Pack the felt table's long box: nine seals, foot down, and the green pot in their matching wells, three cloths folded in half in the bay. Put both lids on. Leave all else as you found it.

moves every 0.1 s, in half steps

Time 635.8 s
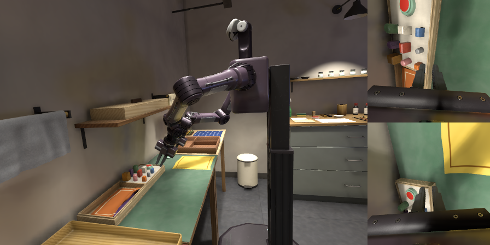C510 R472601575451587512583550477014e565555623 L458600525452587513584550477014e504503447

B500486499
hold
hold
hold
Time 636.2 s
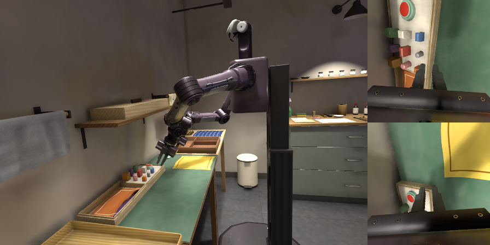C510 R473601577451587513583550477014e566555626 L459601526452587513584550477014e505502451

hold
hold
hold
hold
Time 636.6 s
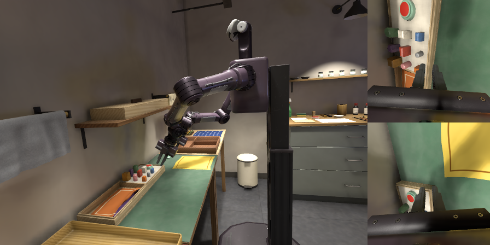C510 R473601577451587513583550477014e566555626 L459601526452587513584550477014e505503451

hold
hold
hold
Re511508491
